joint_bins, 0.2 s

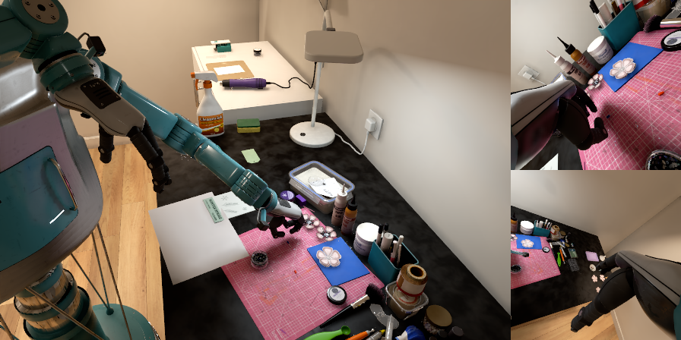R joints 128 2 -84 100 -95 97 -83, 404 71 443, 0 0 -100, 100 0 0, 96, tips 15 -12 123, 21 106 124, 4 106 125. L joints 27 40 -29 87 8 -79 78, 511 425 22, 0 0 -100, -60 -80 0, 6, tips 18 -32 107, 18 -62 107, 6 -44 74. Torso joints 313. Camera 771 -201 754, -40 69 -60, 87 50 0

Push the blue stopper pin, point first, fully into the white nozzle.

128 128 128 128 128 128 128 255 128 128 128 128 128 128 128 128 128 130 126 127 124 126 130 128 17 128 128 128 128 128 128 128 128 128 128
